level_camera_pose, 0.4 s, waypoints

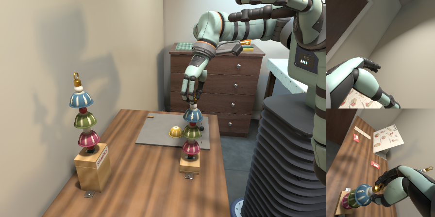R 83 244 548, 1 100 2, -68 2 -74, 20, tips 12 23 105, 20 56 106, 5 56 105. L 98 8 305, -98 -1 20, 19 34 92, 81, tips 13 10 103, 18 -89 104, 3 -90 105. Base. Camera 483, -1 45 89, 100 1 0
R521561387501600502432502426020t500500500i500500500m500500500 L525502326402499520519534592081t500500500i500500500m500500500 B500500500

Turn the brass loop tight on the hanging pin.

R520561387500600500515500401021m501500500
